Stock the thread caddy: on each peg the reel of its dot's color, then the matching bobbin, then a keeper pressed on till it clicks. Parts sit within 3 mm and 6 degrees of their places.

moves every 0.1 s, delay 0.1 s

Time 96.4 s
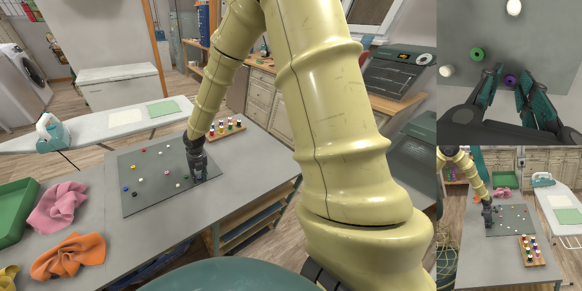C540 R477650369500600500595500532027e524484342

hold
hold
hold
hold
R501489505
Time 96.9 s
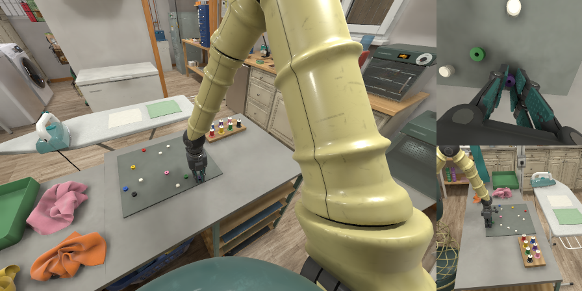C540 R477650369500600500595500532015e524484342

R503479513
R508475528e535497504
R511479543e539504511
R513482551e537509515
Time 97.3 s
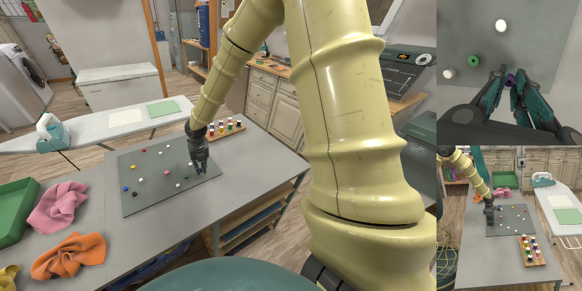C540 R480640380500600500595500532015e537483344

R513484552e531511515
R513484552e526512514
R513485552e522513513
R513485553e519513512
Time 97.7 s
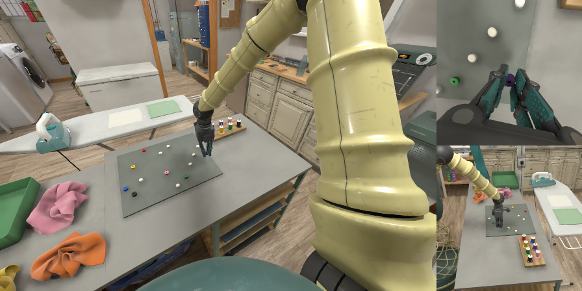C540 R486634403500600499595500532015e550489350

R513485553e516514512
R513485552e514515513
R513484552e512516513
R513485552e508517513
